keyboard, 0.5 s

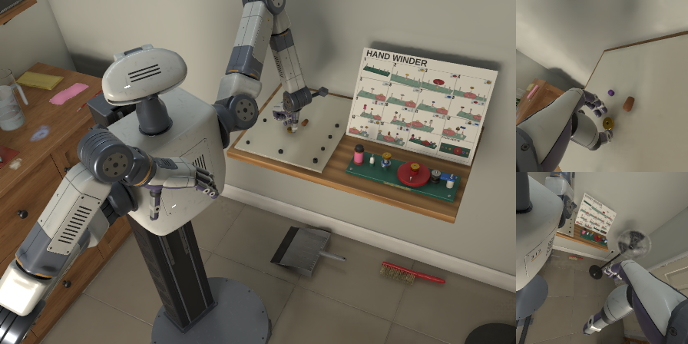R -219 729 678, -1 100 0, 83 0 56, 96, tips 15 -12 123, 21 106 124, 4 106 125, -13 107 122, -28 104 102. L 11 1150 1399, 0 100 0, 38 0 -92, 33, tips 15 -23 124, 24 -71 125, 6 -71 125, -10 -40 66, -21 -39 60. Base. Camera 1186, -6 70 71, 100 9 0

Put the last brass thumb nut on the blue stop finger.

L> d1 f9 x1
